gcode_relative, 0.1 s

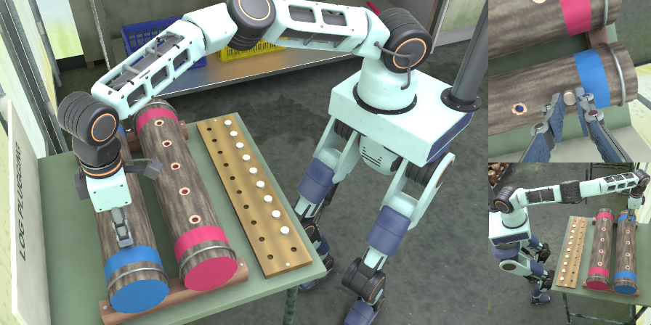R 689 -129 158, 0 0 -100, 40 91 0, 18. Base. Camera 893 420 887, -49 -51 -71, -72 69 0

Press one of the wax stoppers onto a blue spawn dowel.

G91 G1 X0.0 Y0.0 Z0.0 A0.0 B0.0 C0.0 S0.0
